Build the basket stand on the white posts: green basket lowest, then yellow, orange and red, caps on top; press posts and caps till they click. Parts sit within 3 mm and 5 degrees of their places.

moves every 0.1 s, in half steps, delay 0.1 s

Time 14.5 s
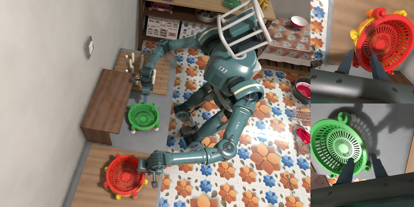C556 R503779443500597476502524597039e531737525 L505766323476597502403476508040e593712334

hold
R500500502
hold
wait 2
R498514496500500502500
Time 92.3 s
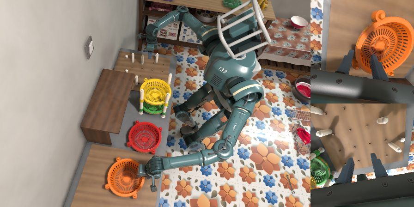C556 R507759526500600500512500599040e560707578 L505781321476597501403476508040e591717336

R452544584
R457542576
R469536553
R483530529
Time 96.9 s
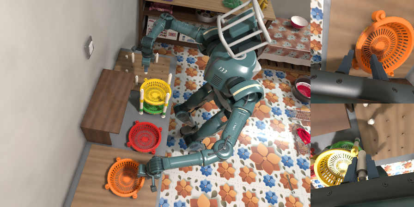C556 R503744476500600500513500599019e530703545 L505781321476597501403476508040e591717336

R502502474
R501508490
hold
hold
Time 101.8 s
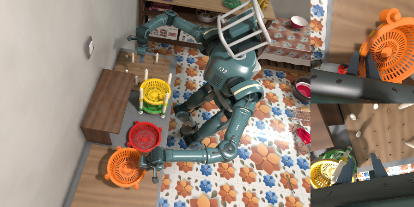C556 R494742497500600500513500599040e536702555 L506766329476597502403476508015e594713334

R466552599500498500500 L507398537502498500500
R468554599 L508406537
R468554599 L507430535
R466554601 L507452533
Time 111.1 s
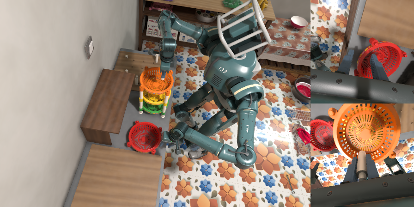C556 R528716440500600501512499599019e528678513 L534775364475597501403475507039e613711327

R526498442
R515510469
R505514488
hold
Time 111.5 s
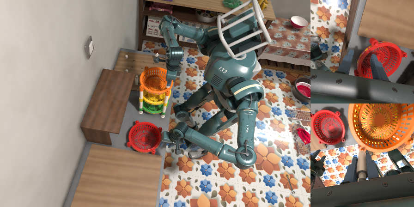C556 R534716427500600500512500599019e529677500 L534775364475597502403475507039e613711327

hold
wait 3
R500498500
hold
hold
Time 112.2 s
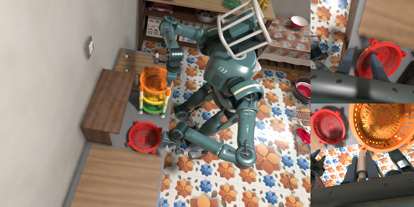C556 R534716427500600500512500599019e529677500 L534775364475597502403475507039e613711327

hold
R504514504498500500500
R507528507
R506534505498500498500
R504530502
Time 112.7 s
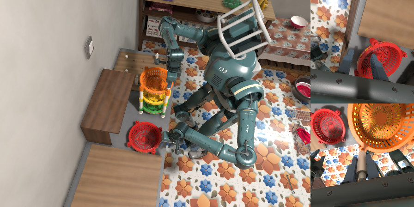C556 R535719428500600499512501599019e528679501 L534775364475597502403475507039e613711327

R500524500
R500524500
R500526500
R502526500
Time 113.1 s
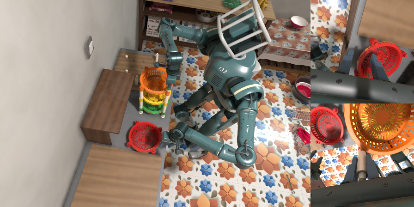C556 R535725428501600499512501599019e527682502 L534775364475597502403475507039e613711327

R500526500
R500534500500500500500
R500536502
hold
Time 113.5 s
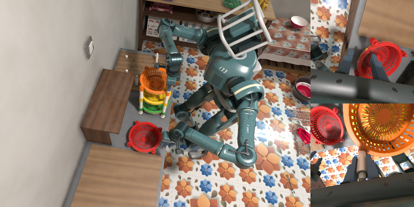C556 R535726428500600498512502599019e527683502 L534775364475597501403475507039e613711327

hold
hold
R498518500e500500502
R498504500502500498521
R500500500
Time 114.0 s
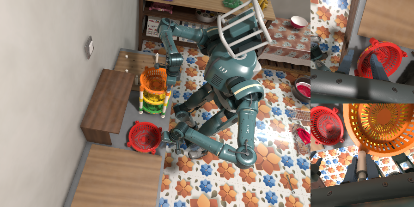C556 R535726428501600498512501599019e527683502 L534775364475597502403475507039e613711327

hold
hold
R500494500
R498478500
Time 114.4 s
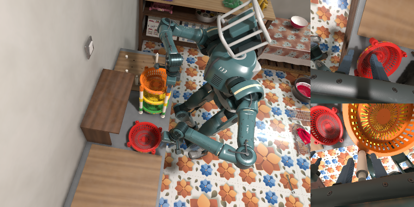C556 R535726428501600499512501599040e527682502 L534775364475597502403475507039e613711327

R500456500
R500430500
R498416502
R491426509500496502500e519454508
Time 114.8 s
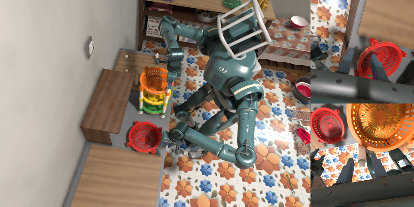C556 R535715428501600499512501599040e528678501 L534775364475597502403475507039e613711327

R486448519498490502500e518456520
R482472524498488502500e509474529
R477490530500486502500
R468504543500484504500
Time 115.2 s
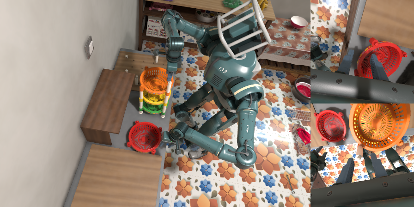C556 R532706432500600498506502600040e532671505 L534775364475597502403475507039e613711327

R459512554498480504500
R456518558498474504500
R459522554498466504500
R454526560497462506500
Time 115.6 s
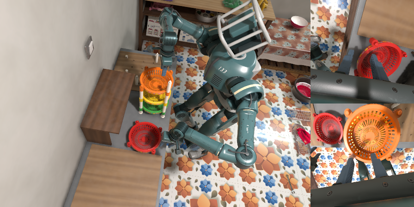C556 R524709443497600496489503599040e529674515 L534775364475597502403475507039e613711327

R447532569497460508500
R443534575497462508500e503534577
R445534575497462506500e507534573
R445532573497462506500e511534569
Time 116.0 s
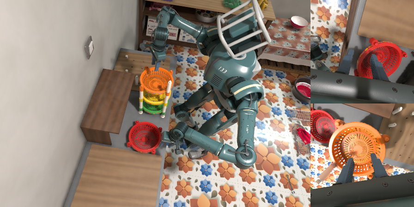C556 R513715457493599492462505593040e529682530 L533775364475597502403475507039e613711327

R445534573497460506500e514536566
R447532567497462506500e516532560
R454530562497462508500
R458532556497466508500
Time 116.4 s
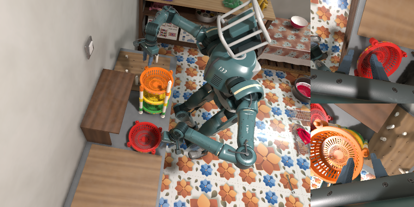C556 R502722472492599488438504578040e531689543 L534775364475597502403475507039e613711327

R461542552499470506500
R461558549500476504500
R466574545500482502500
R470586541498484502500
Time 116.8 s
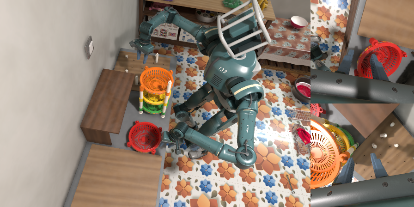C556 R493732482490598485424502564040e535695552 L534775364475597502403475507039e613711327

R472590536498482504500
R477600532498484504500
R479606528500486502500
R484606523500488502500
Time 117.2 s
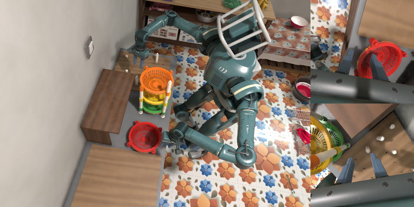C556 R488752490490598483417501555040e538704558 L534775364475597502403475507039e613711327

R486602519500490502500
R491580513498494502500
R495554508
R498524502
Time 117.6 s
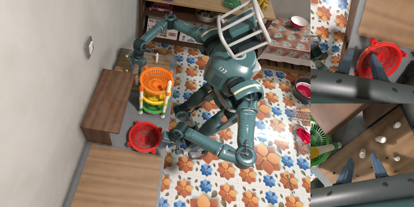C556 R485771493490598482413501550040e539712560 L534775364475597502403475507039e613711327

R500508500
hold
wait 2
R502516496
R505534492
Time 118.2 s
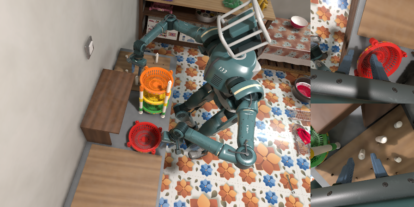C556 R485773494490598482413501550040e540714560 L534775364475597502403475507039e613711327

R505556494502500500500
R502566498e497516492
R502570498
R500564498
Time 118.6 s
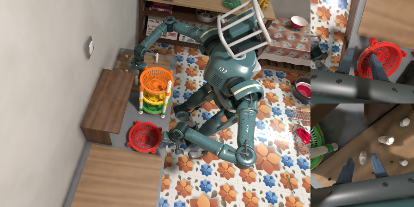C556 R486783493490598483413500550040e539717558 L534775364475597502403475507039e613711327

R502552500
R500536500
R500518500
hold
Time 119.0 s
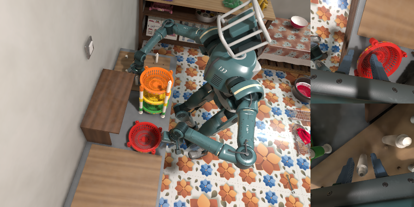C556 R486794492490598483413500550040e539721557 L534775364475597502403475507039e613711327

hold
R500498502500500502460
hold
hold
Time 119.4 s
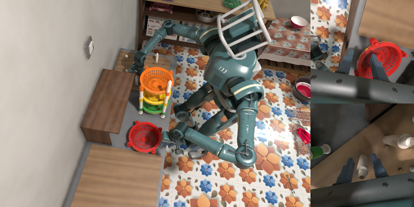C556 R486795493489598483413500550037e539721557 L534775364475597502403475507039e613711327

hold
hold
hold
R500496498
R500480498
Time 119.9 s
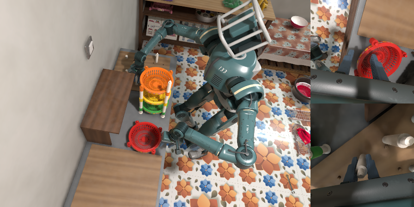C556 R486795493489598482413499550019e539721557 L534775364475597502403475507039e613711327

R500460498
R500432500
R500408496
R501394494e497460506
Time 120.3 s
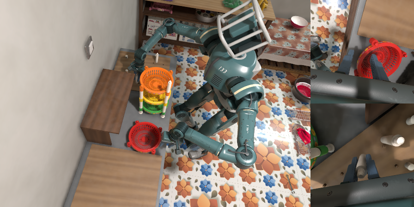C556 R486787492489598482413499550019e539718558 L534775364475597502403475507039e613711327

R501390492e496454504
R501390490500500498500
R501390488
R502390484
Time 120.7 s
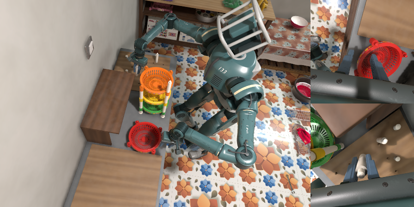C556 R486764491489598482413499550019e539710559 L534775364475597502403475507039e613712327

R502394480
R505408470
R506426462
R506450462
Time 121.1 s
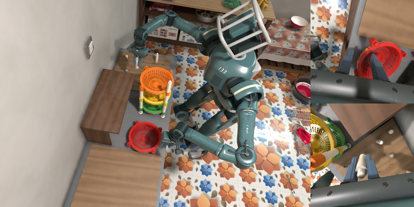C556 R487742486490598482413500550019e536703556 L534775364475597501403475507039e613711326

R505466464
R508466455e483474466
R510458441
R513448425
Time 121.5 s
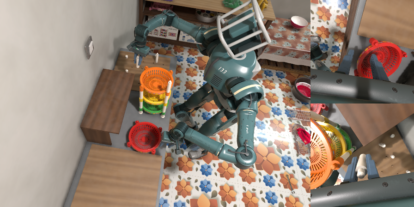C556 R488733478490598482413500550019e532698549 L534775364475597501403475507039e613711327

R516446413500500502500
R517448405
R518456401
R518464397
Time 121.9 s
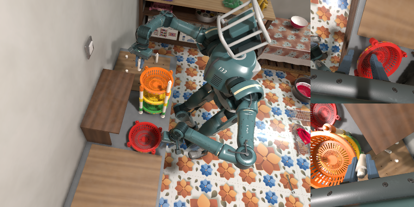C556 R492722461489598482413500550019e527692535 L534775364475597501403475507039e613711327

R518468397e491468409
R517472409
R513478425
R509496451
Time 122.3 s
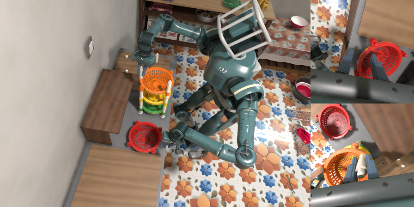C556 R496715440490598482413500550019e525686516 L534775364475597502403475507039e613711327

R505508470
R501510488
R500506498
hold
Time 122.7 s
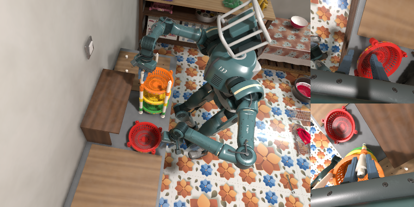C556 R497715432490598482413500550019e525685510 L534775364475597502403475507039e613711327

hold
R498516502
R498532502
R498538504
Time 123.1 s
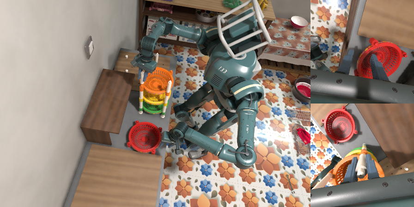C556 R497717433490598482413500550019e525686510 L534775364475597502403475507039e613711327

R500530502
R500526500
R500526500
R500530500
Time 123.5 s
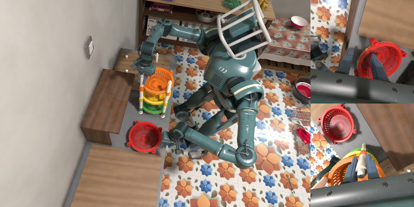C556 R497723433489598482413500550019e524690512 L534775364475597502403475507039e613711327

R500530500e498508502
R500536500
R500544500 L498502500
R500546500
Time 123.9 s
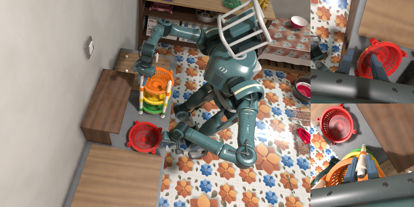C556 R497726433489598481413500550019e524691512 L534775364475597502403475507039e613711327

hold
hold
R500524500
R500504500502500500521
R500500500
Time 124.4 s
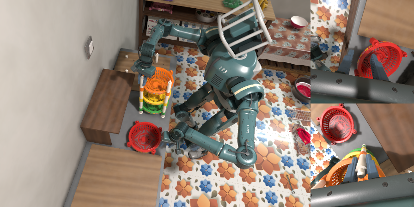C556 R497726433489598481413500550019e524691512 L534775364475597502403475507039e612711327

hold
hold
hold
hold
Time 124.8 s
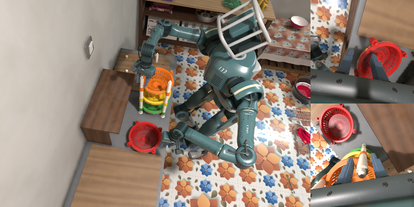C556 R497726433489598482413500550040e524691512 L534775364475597502403475507039e613711327

R500496500
R500478500
R500456500
R500432502
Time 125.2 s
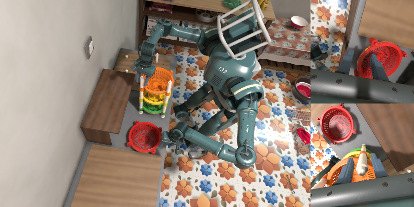C556 R496723433489598482413500550040e524690512 L533775364475597502403475507039e613711327

R502420504
R504436518e510464505
R508468537e505480531
R514504564504500498500e502500560
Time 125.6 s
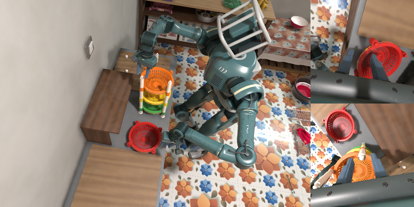C556 R497709435489598482413500550040e526683511 L534775364475597502403475507039e613711327

R518532584506500497500
R521550594
R522556601504500496500
R524556603505500494500
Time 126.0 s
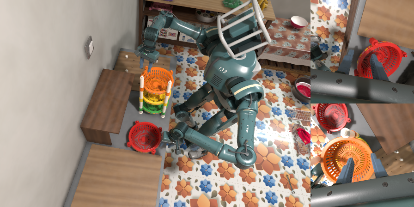C556 R501716453490598485413499550040e526686526 L533775364475597502403475507039e613711327

R524554601505500494500
R524554601504500496500
R522552601506500497500
R522554601506500497500e550526589
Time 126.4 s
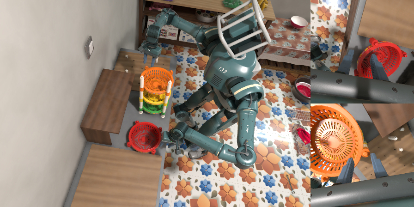C556 R506728474493599488413500550040e531694546 L533775364475597502403475507039e613711327

R522554601504500496500
R524554601504500496500
R524554603504500496500
R522554601506500497500
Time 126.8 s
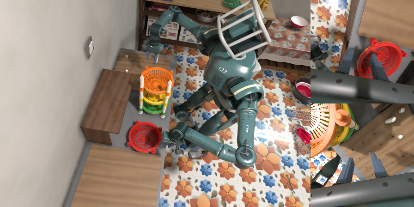C556 R511739495495599491413500550040e543700564 L534775364475597502403475507039e613711327

R523554599506500497500
R522554601504500496500
R524554601504500496500
R522554601504500496500
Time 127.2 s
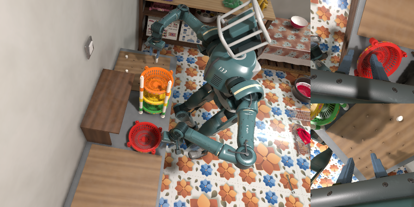C556 R515750516497600494413500550040e559705578 L533775364475597502403475507039e613711327

R522554601504500496500
R522552601504500498500
R525554599504500498500
R521550592504500496500
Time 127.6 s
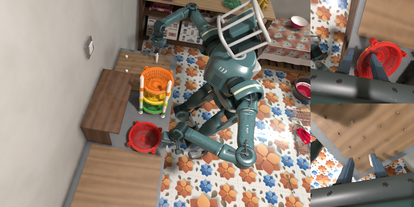C556 R520761538498600498413500550040e576705586 L533775364475597502403475507039e613711327

R518548584504500496500
R512540559504500498500
R509534533
R503520512
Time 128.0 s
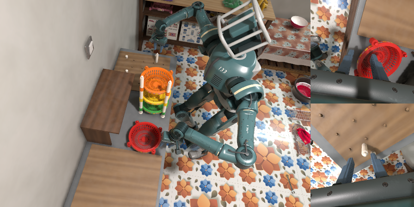C556 R524771553500600500413500550040e587704589 L534775364475597502403475507039e613711327

hold
hold
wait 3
R500500498
hold
